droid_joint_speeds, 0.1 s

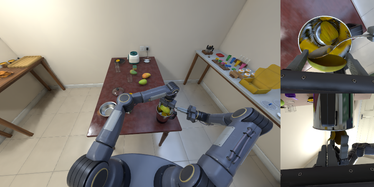R joints 39 59 0 80 63 88 28, 517 -259 955, 31 95 1, -95 31 -7, 2. L joints -13 90 73 53 93 -96 33, 511 -153 948, -3 2 -100, -55 -83 0, 88. Torso joints 570. Base. Head 6 46. Camera 54 5 1585, 69 7 -72, 10 -100 0

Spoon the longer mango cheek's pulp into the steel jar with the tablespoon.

[0.00, 0.00, 0.00, 0.00, 0.00, 0.00, 0.00, 1.00, 0.00, 0.00, 0.00, 0.00, 0.00, 0.00, 0.00, 0.22, 0.000, 0.000, 0.000, 0.00, 0.00, 0.00]
